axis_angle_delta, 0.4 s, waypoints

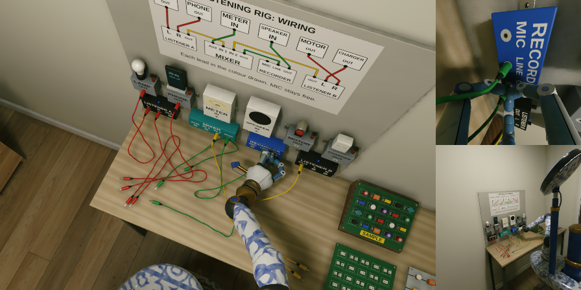R 674 -121 113, 91 -21 -35, 20 -53 82, 5, tips 0 -14 133, 3 2 127, -12 7 133. Base. Camera 199 -92 1282, 35 13 -93, 38 -92 1

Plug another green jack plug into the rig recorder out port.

position: 0.1 -0.1 0.2; rotation: 0.59 -0.77 0.25 12.8; gripper: 0.9; thumb: 0.0 -0.2 0.0; index: 0.1 0.1 0.0; middle: -0.1 0.1 0.0
base: 0.0 0.0 0.0
